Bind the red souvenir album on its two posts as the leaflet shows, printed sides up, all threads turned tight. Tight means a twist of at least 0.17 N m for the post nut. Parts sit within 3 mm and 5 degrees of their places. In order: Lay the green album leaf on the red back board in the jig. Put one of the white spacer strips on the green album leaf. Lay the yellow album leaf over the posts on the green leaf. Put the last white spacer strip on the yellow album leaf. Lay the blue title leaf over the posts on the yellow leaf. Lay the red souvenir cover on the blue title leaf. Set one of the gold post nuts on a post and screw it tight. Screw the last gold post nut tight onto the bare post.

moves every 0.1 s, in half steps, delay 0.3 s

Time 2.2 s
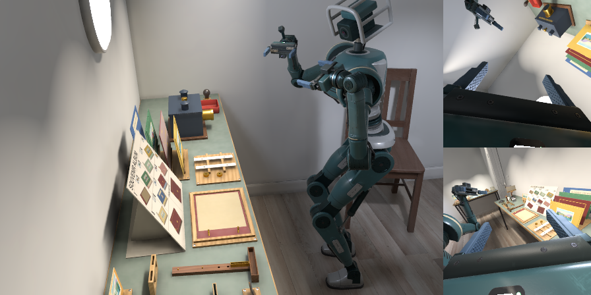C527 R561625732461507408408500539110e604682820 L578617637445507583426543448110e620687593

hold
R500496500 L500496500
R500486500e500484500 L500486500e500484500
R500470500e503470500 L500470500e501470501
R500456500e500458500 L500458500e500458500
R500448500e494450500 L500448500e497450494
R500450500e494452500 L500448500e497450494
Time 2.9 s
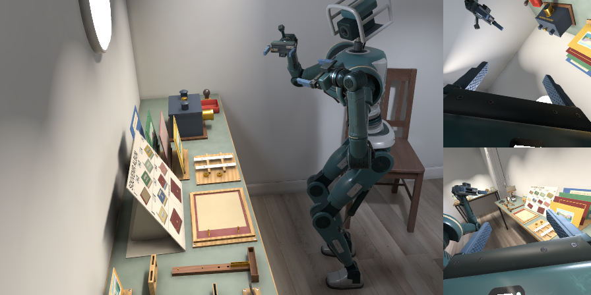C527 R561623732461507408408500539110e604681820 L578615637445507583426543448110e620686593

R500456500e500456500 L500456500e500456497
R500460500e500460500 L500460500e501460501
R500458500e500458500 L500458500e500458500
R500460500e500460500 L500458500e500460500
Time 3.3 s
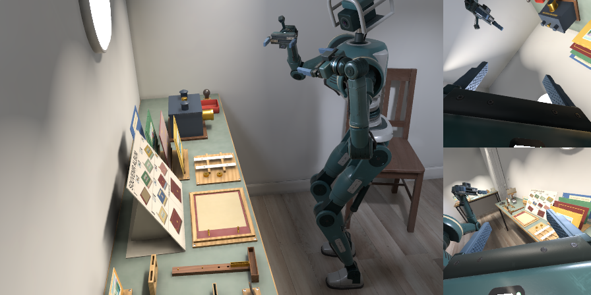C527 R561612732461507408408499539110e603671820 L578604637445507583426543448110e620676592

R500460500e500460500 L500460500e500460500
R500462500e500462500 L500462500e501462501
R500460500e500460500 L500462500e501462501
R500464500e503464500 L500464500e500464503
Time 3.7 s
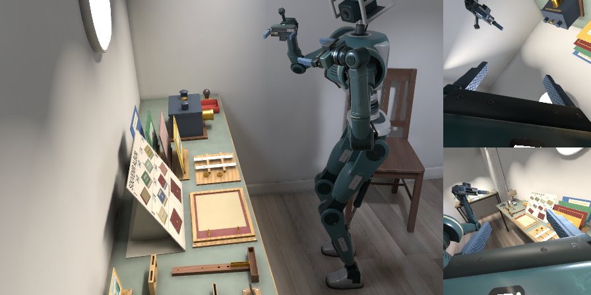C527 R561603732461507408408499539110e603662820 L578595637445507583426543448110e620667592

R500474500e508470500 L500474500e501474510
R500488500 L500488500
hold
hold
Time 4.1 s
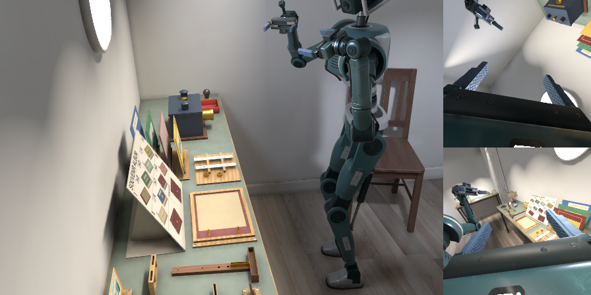C527 R561595732461507408408499539110e603654820 L578587637445507583426543448110e620658592

hold
hold
hold
L501498501
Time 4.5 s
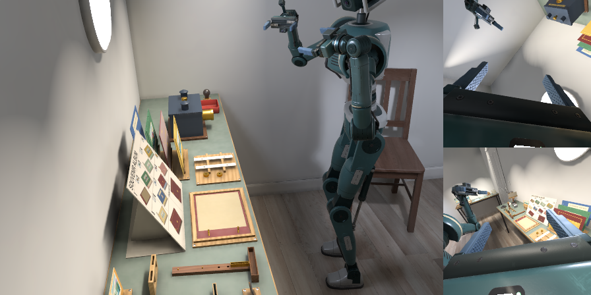C527 R561595732461507408408500539110e604652820 L578586637445507583426543448110e620657593

L504496507503504500500
L505492514504510499500
L509488521507516499500
L514484526509520497500
L519480531513524496500
L523474536516528493500
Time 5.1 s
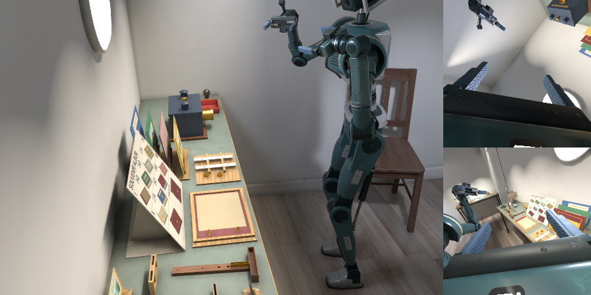C527 R561595732461507408408499539110e604652820 L579586638448505585425544451110e620657593

L528470537520534492500
L532464536523538489500
L535460533526542484500e490492498
L536454529527546479500e492488497
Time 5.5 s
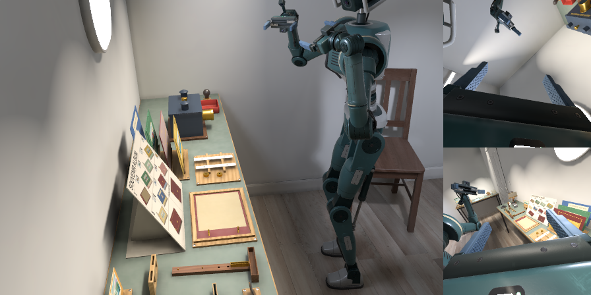C527 R561595732461507408408499539110e604652820 L583581645463499593419550469110e618655592

L535448522529548475500e486488497
L531442515532550469500e480490500
L523438506533552462500e483490500
L510434499535552455500e483488500
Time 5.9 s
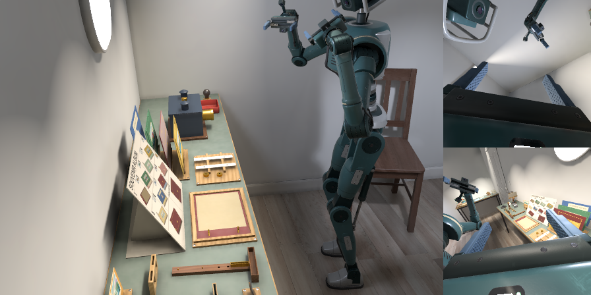C527 R561595732461507408408499539110e604652820 L590573652492484598422562504110e615654592

L493432493535552447500e483488500
L473434490532552441500e482486498
L451438486530552433500e482484498
L427446490528550426500e483486500
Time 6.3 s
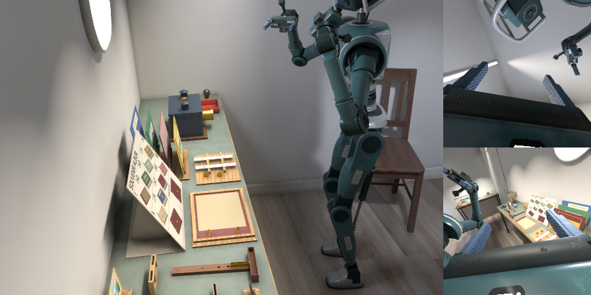C527 R561595732461507408408499539110e605652820 L595560654521458588450573546110e611651592

L402458497524550418500e483484500
L382478508521548413500e484484498
L364502520516546407500e487486498
L354528535512546403500e487484498
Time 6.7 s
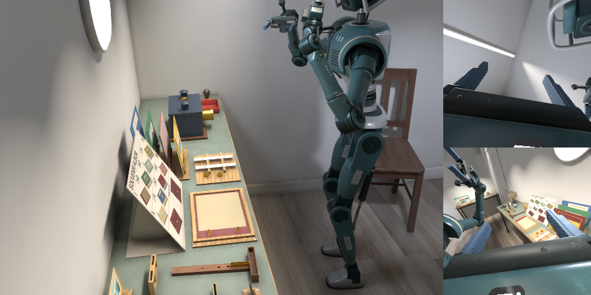C527 R561595732461507408408499539110e604652820 L585546652523429566510569571110e607647591

L352556551506544400500e489482497
L356588567501542397500e490482496
L366620577496540395500e490482496
L381652587489536394500e489484500
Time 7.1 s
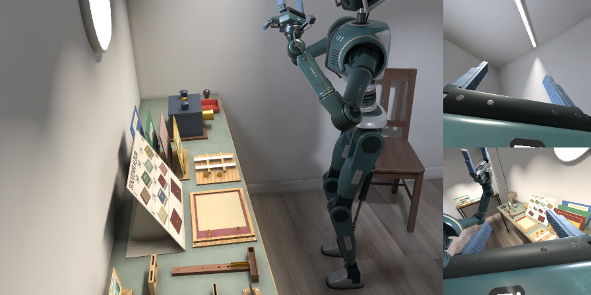C527 R561594732461507408408499539110e605652820 L557546656489416553571531563110e604644591

L405680594478530396500e486488503
L436688595465526409500e479492509
L466678586452522430500e473494512
L492656572444522457500e470498518
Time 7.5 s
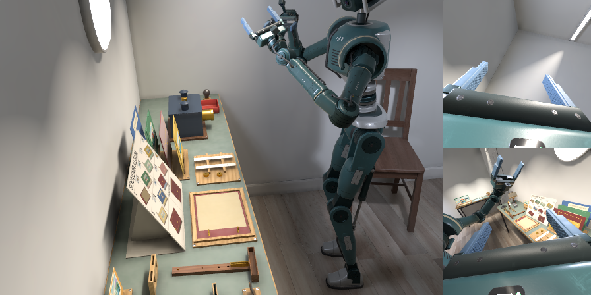C527 R561595732461507408408500539110e604652820 L528571673449442564586467539110e601640591

L507632560441522476500e467502523
L515610550439526492500e463504528
L519596540439530503500e461506532
L522582532440534510500e460502533
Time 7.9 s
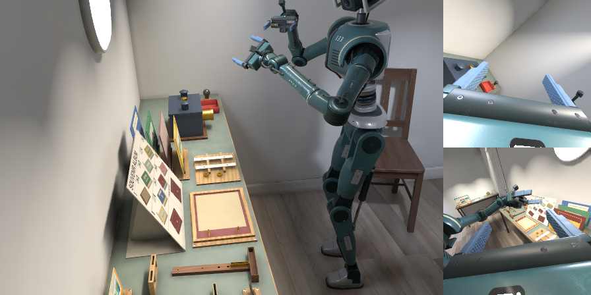C527 R561595732461507408408499539110e604652820 L519608691444496583566438542110e596639594

L525570523443536513500e461498532
L527562516447540515500e463498533
L527556510453540515500e467496532
L528548506457540513500e468496533
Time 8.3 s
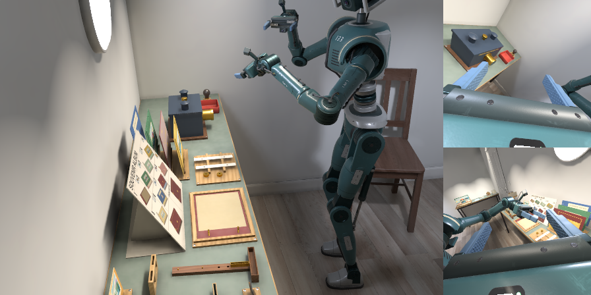C527 R561595732461507408408499539110e604652820 L523630700462534586576459550110e588641600

L527540502460540513500e470494532
L526534498463540511500e473494529
L523528495469536508500e475492526
L520522492473534507500e480492522
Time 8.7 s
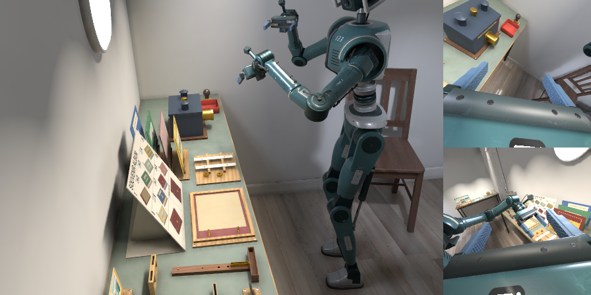C527 R561595732461507408408500539110e604652820 L528642703481561577592484535110e581640607

L520518492476530507500e481494524
L516514490480526505500
L513512493483524503500
L510508493486520503500
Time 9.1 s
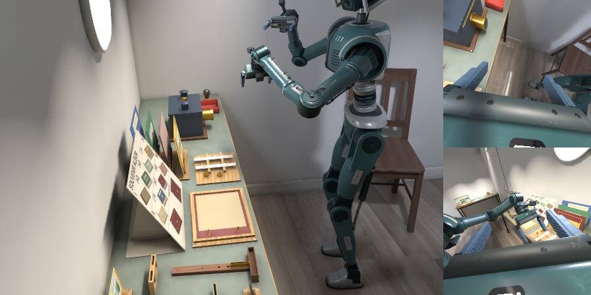C527 R561595732461507408408499539110e604652820 L533648702496577563599496510110e576639613

L509506495489514503500
L504502496494508503500
L503500497497504500500
hold
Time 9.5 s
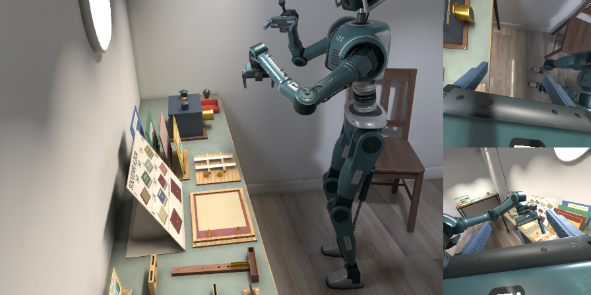C527 R561595732461507408408499539110e604652820 L536651700504585552600499492110e573637616

hold
hold
B503502501
B510505503
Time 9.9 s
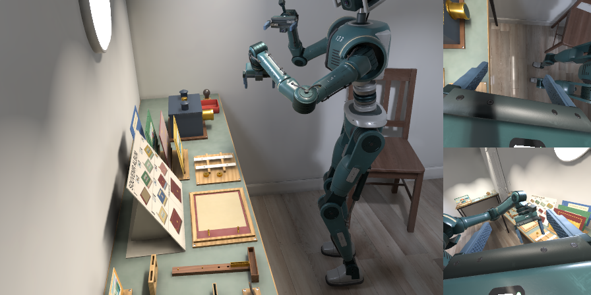C527 R561595732461507408408499539110e604652820 L537651700506587550599500488110e572636616

L497502500 B520510506
B529515509
B537519512
B543522514
B549526516
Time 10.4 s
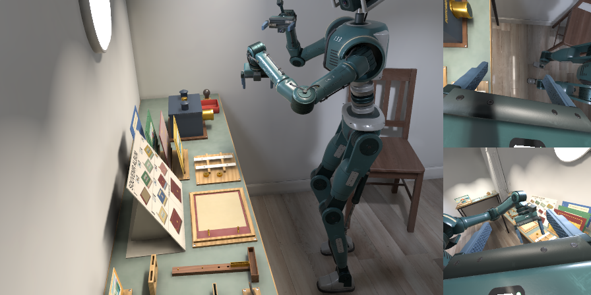C527 R557594730462507408407499538110e599652818 L534651697505587550599500489110e569636614

B554528518
B557530519
B560532520
B561533520
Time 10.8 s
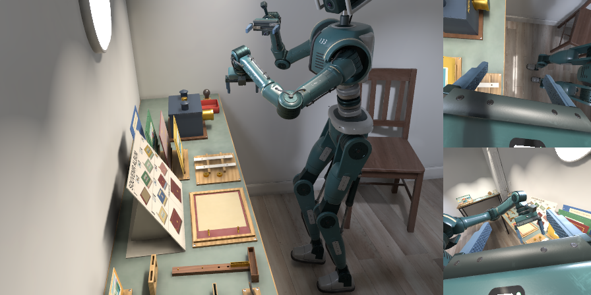C527 R537594719466507406406499534110e576652808 L515651685503587550600500493110e554636604

B561532520
B559531519
B556530518
B552527517
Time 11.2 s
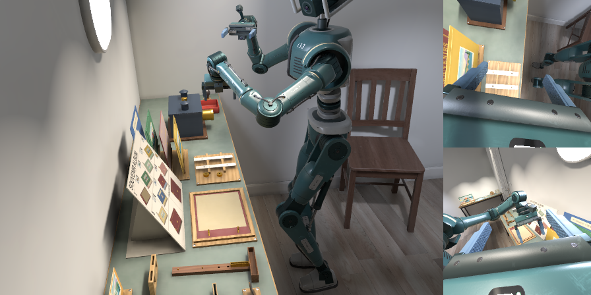C527 R510594701472507404404499528110e544652792 L490651666501587550600500499110e533636587

B547524516
B541521514
B534518511
B526513508
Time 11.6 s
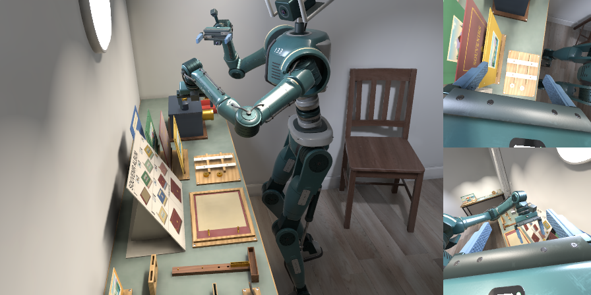C527 R485595682477507403403500523110e514652776 L467651647498587550600500505110e515636570

B517509505
B508504503
hold
hold
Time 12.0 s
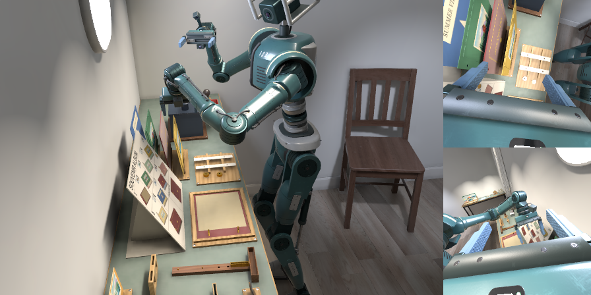C527 R470595670480507402402500520110e495652765 L453651634496587550600500508110e504636560

hold
hold
R500512500500498500465 L491504503500500500460
R500528503501496499500 L480506508500500500460
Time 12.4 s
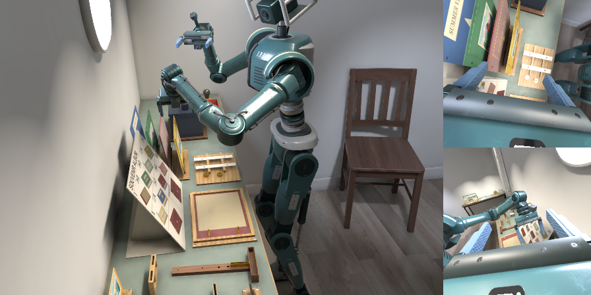C527 R468594669481507402402499519110e493652763 L452651633496587550600500509110e502636558

R500554506503494500500 L462512515500500500460
R500576508503490500500 L446518522500500500460
R498596510504486499500 L427524528500500500460
R500608511506486500500 L416526531500498500461
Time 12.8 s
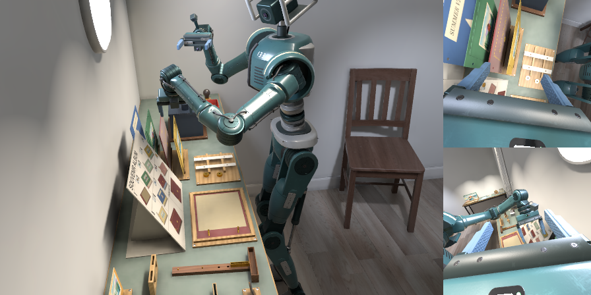C527 R468597669482508402402500518099e495654764 L450652633496587550600500509097e501636559

R500614511506484500500 L412530532
R500612511507484499500 L416530534
R500612511507484499500e552536494 L426534530
R500612511506486500500 L442538526
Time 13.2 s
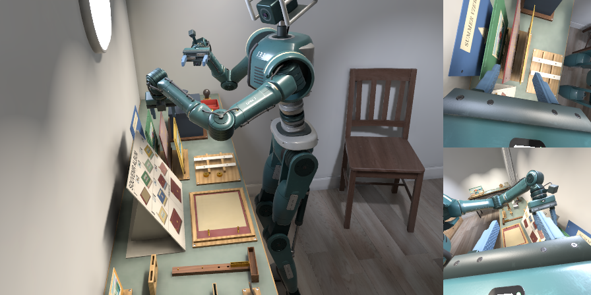C527 R468617671491511401400499509075e507664766 L435656639496587550600499509061e493636570

R500602511506486500500 L461544518
R501586510506488500500 L477544514
R500562506504492499500 L490544510
R500540503503496500500 L496538507501498501500
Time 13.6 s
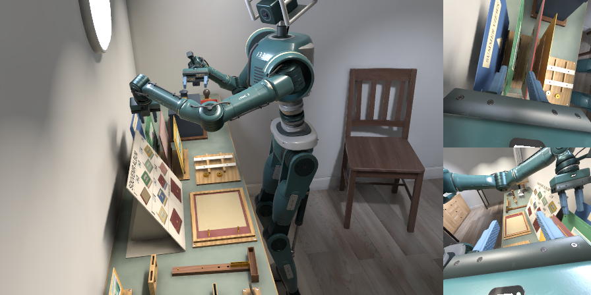C527 R468641674502514401400500498075e519672765 L420664645497587549600499509040e486634583

R500518503 L500526506
L501514501
L501508501
hold
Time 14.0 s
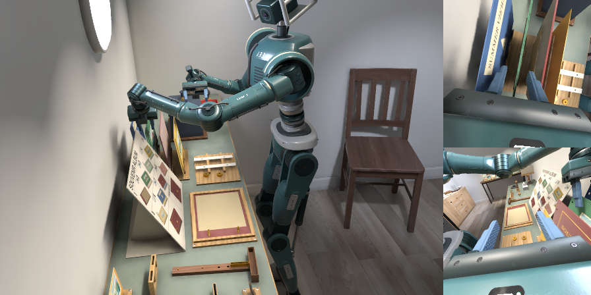C527 R468655675509517402400500491075e523674764 L416673647496587550600499509040e486637587

hold
R500500500500498500500
hold
hold
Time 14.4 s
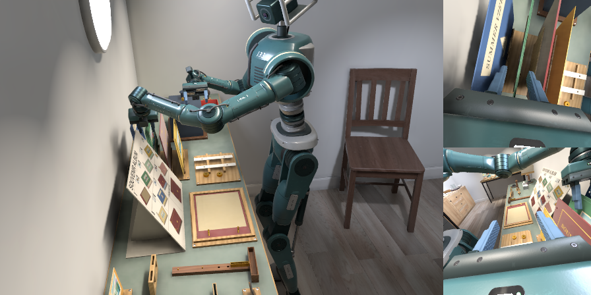C527 R468656675509517402400500491075e524674764 L417675648495587550600500510040e486638588

L501498499500500500460
L504498499
L508500500
L513502502
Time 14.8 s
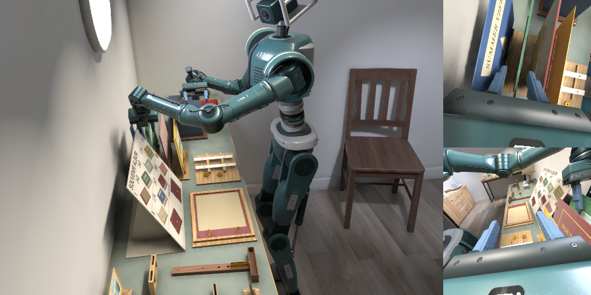C527 R469656675510517402401500490075e523674764 L417675648495587550600500510040e486638588

L516500502
L516500502
L513500502
L506498500
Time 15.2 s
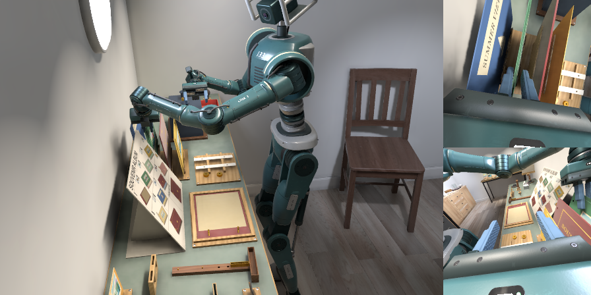C527 R468656675510517402400500490075e523674764 L418675648495587550600500510012e487639586

R499500499 L501490499
L499476499
L499454499
L500436497e492468491
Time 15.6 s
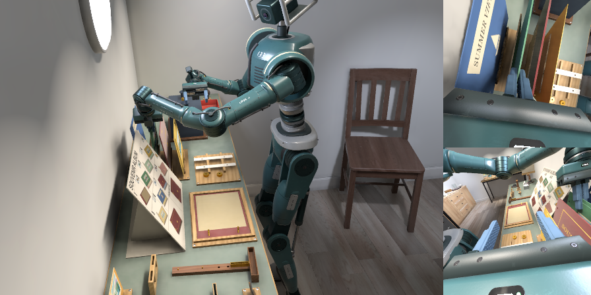C527 R469656675510517402400500490075e523674764 L421675648496587550600499510004e488640584

L502418490e490456487
L505406485
L505396482
L506394480500502500500
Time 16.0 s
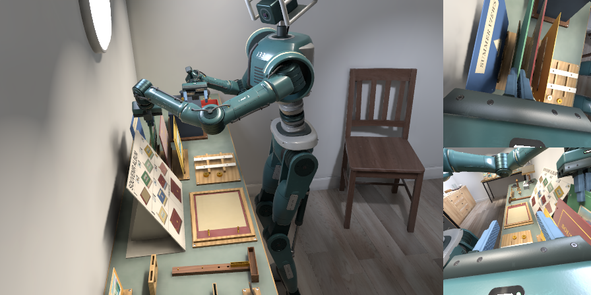C527 R468656675510517402400500490075e523674764 L421666648495587550599500510004e487636583

L510398476
L518408472
L536432462
L555456456
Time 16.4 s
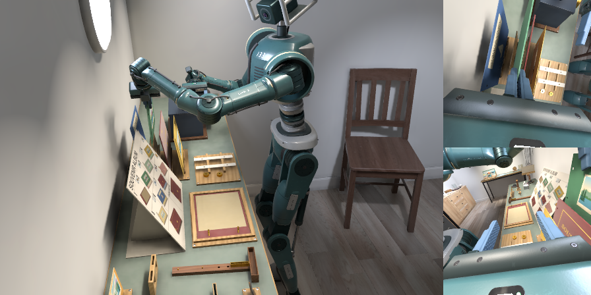C527 R468656675510517402400500490075e523674764 L422645644495587550600500510004e485626581

L575482448
L586498442500500500500e551526420
L594510442e560526418
L597514451
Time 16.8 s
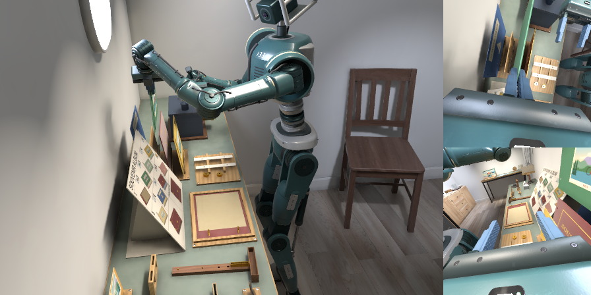C527 R468656675510517402400500490075e523674764 L430629636495587550600500510004e487621575

L601520467
L601526481
L595530492
L583528500
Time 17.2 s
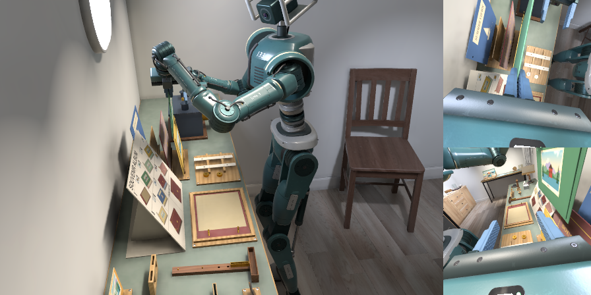C527 R468656675510517402400500490075e523674764 L449630625494587550600501510004e499626558

L561520503
L537514504
L516506502
hold
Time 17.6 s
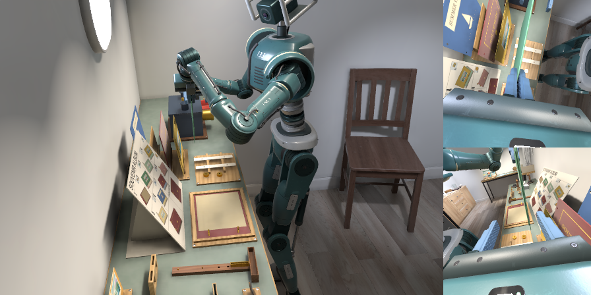C527 R468656675510517402400500490075e523674764 L469636622494587550600501510004e512631548

L500500500
hold
R500500497500500500460
R500500486500500500460
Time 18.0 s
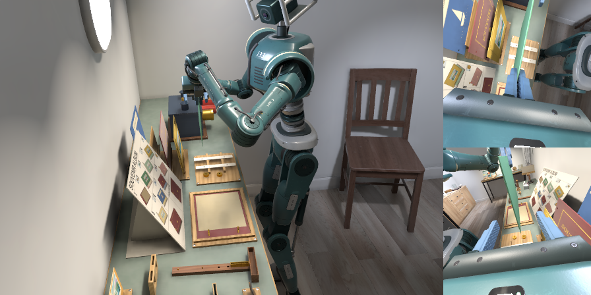C527 R468656675510517402400500490075e523674764 L474637622495587550600500510004e515632546

R502500470500500500460
R505500448500500500460
R505502434500500500460
R504502441499500501460
R502502459499502501463
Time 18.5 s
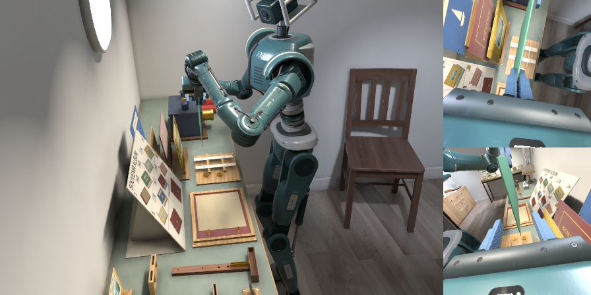C527 R469656672510517402400500490055e522675763 L473637623495587550600500510004e515632546

R503500480
hold
hold
R497500500
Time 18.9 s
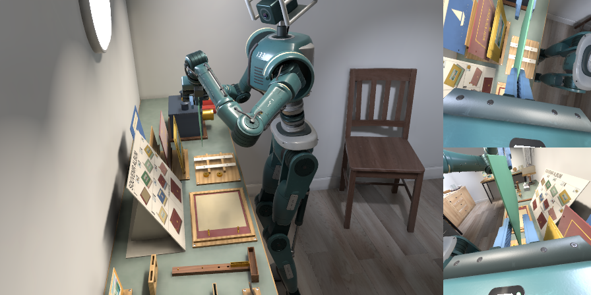C527 R469656660509517402400499490019e518677756 L473637622495587550600500509004e515632546

L504500501500502497524
L504500501
hold
hold
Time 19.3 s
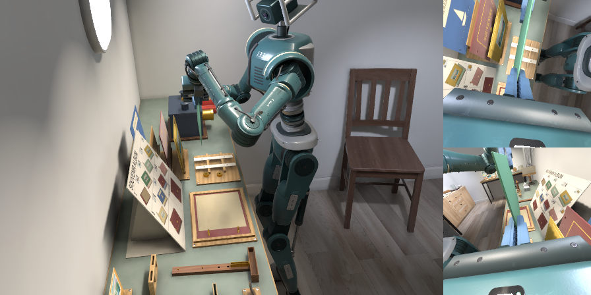C527 R470656659510517402401499490004e518677756 L473637622494587550599501511004e515632546

hold
hold
hold
Re497494508
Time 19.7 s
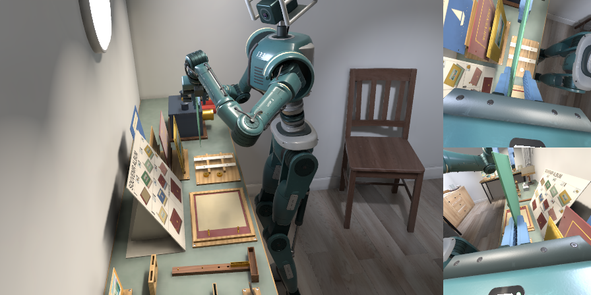C527 R470656659509517402400499491004e518677756 L474637623495587550600500510028e515632546

Re490484521
Re488478528
R500506500 L499498496
R501512496 L500494489
R502528487500500497500 L503488472499500501500
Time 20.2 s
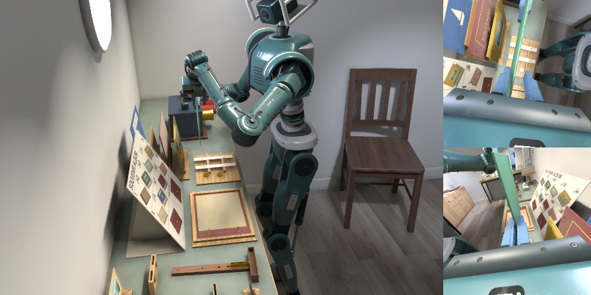C527 R470656659509517402400499491004e517676758 L474637623496587550600500510028e515632546

R503544477500500494500 L507484452497500500500
R506554466502500490500 L510494429490500498500
R508556459503502483500 L512510414484500498500
R512546455506504475500 L516530407479500498500
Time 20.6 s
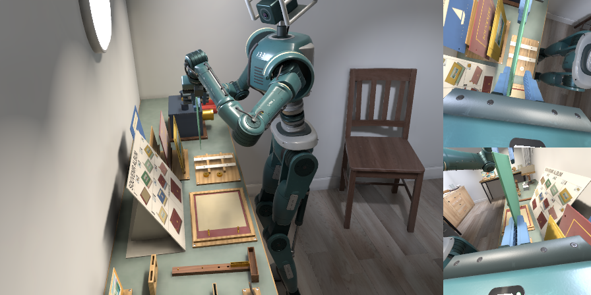C527 R470659658509517402400500491004e517675759 L474636620495587549600500510028e516631545

R515534452505504468500 L519548404475500497500
R515526452506504463500 L519556404472500497500
R515522452508504462500 L520558403470500498500
R516522454509504463500 L520558403470500498500
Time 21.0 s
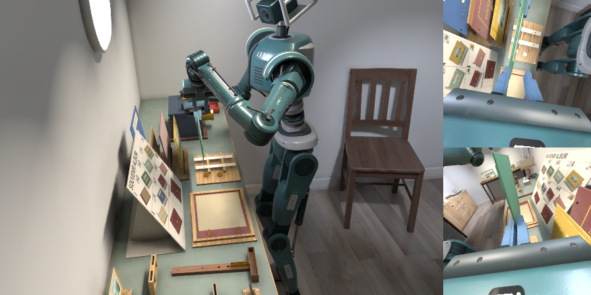C527 R472670650510519402401513492004e519678754 L476638602496591540600500510028e527628538

R518522452506504463500 L519558404472500497500
R515522452506504463500 L517558403472500497500
R515522452508504462500 L517558403470500498500
R515522452508504462500 L517556411473500498500
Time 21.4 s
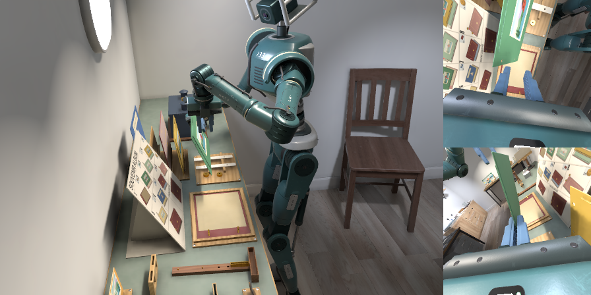C527 R475676640513521403408539497004e516680748 L481650581498598521600500510028e541624533

R518522452506504463500 L514556422476500498500
R516522454506504463500 L511556439479500498500
R515522452508506462500 L508556456482500498500
R515522452508504462500 L503556475484500498500
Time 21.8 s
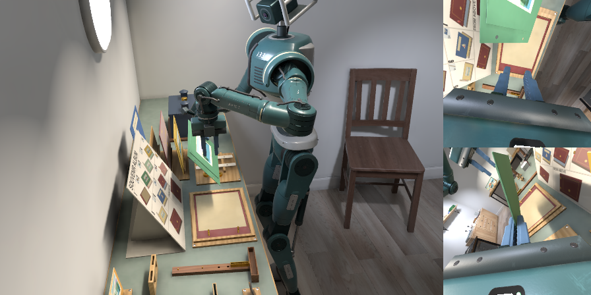C527 R478681629516523404423564502004e515681740 L485663561500600500600500510028e553618531

R516522454506504463500 L502556484486500500500
R516520454506504463500 L500556489487500501500
R518520452508504462500 L500556489489500500500
R516522451509504463500 L502556487489498500500
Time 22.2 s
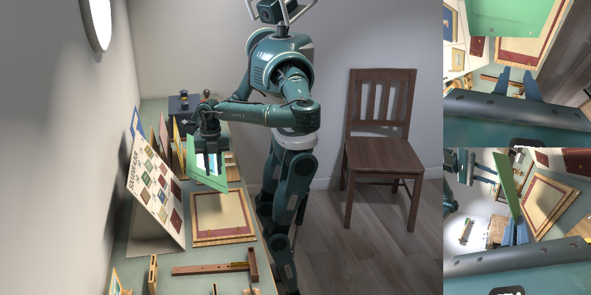C527 R482686619519524405444582509004e514683732 L487675551502599486600499509028e556617531

R515522452508506465500 L502556487489500500500
R515522452506504466500 L500556489489500500500
R515524455506504466500 L500556489489500500500
R512524458505504473500e511500456 L502552490490500498500
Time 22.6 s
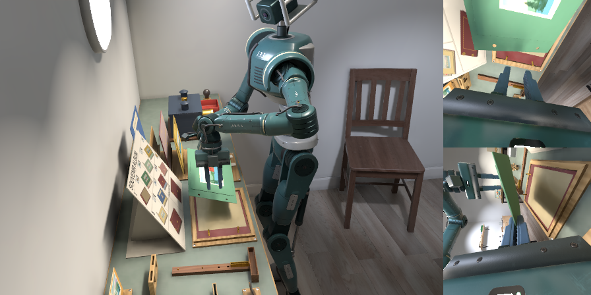C527 R486690608523524406469594516004e513683723 L487687548502597477600500510028e554621531

R511524465503502480500e512500461 L502544490490500498500
R506520475503502489500 L502532493
R503516486 L500522497494500500500
R502508493 L500510497497500500500
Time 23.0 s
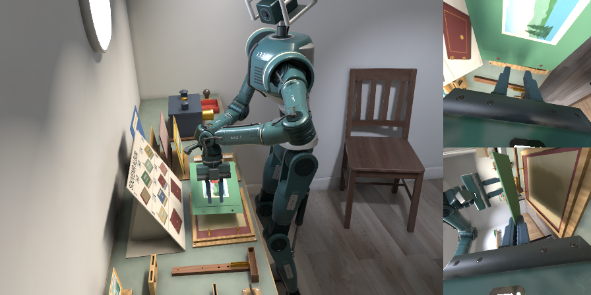C527 R489696599526523406493597521004e515683713 L487699546503595470600500509028e551626532

hold
hold
hold
R500500497
